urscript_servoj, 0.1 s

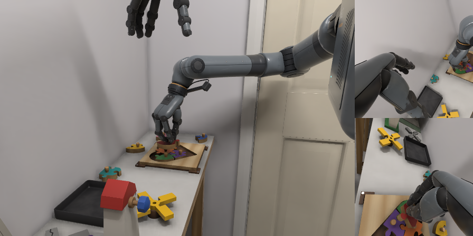R joints 32 63 -41 110 81 -63 -27, 535 -206 90, -4 -12 -99, 37 92 -13, 1, tips 17 36 124, 24 52 125, 6 56 125, -13 42 56. L joints 103 63 -66 114 -94 81 -118, 450 -2 402, 0 0 -100, -96 26 0, 96, tips 17 13 122, 29 -106 123, 6 -107 125, -18 -107 121. Torso joints 680. Base. Camera 181 509 376, 41 -87 -27, -91 -42 1
servoj([0.5606, 1.1074, -0.7093, 1.9141, 1.4108, -1.0968, -0.4732]) # right
rq_move(252) # right
set_thumb([0.017, 0.036, 0.124]) # right
set_index([0.024, 0.052, 0.125]) # right
set_middle([0.006, 0.056, 0.125]) # right
set_ring([-0.013, 0.042, 0.056]) # right
servoj([1.8015, 1.1058, -1.1542, 1.9945, -1.6433, 1.4089, -2.0623]) # left
rq_move(0) # left
set_thumb([0.017, 0.013, 0.122]) # left
set_index([0.029, -0.106, 0.123]) # left
set_middle([0.006, -0.107, 0.125]) # left
set_ring([-0.018, -0.107, 0.121]) # left
set_torso([0.680])
set_base([0.000, 0.000, 0.0000])

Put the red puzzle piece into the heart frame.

servoj([0.5134, 1.1191, -0.7279, 1.9651, 1.0907, -1.0283, -0.0061]) # right
rq_move(255) # right
set_thumb([0.018, 0.046, 0.121]) # right
set_index([0.024, 0.047, 0.123]) # right
set_middle([0.006, 0.050, 0.123]) # right
set_base([0.000, 0.000, -0.0002])
